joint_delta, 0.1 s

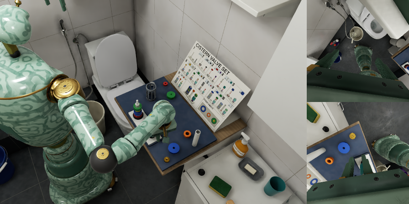R joints 99 123 -98 114 -128 108 86, 175 -592 144, 0 1 -100, -77 64 1, 23. L joints 135 38 -112 84 162 -122 83, 477 246 392, 0 0 -100, 0 -100 0, 110. Torso joints 419. Base. Camera -319 -826 1115, 53 30 -79, 50 -87 1

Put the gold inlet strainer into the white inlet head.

R532511427423495438449500 L501499499499501499500500 B500500500
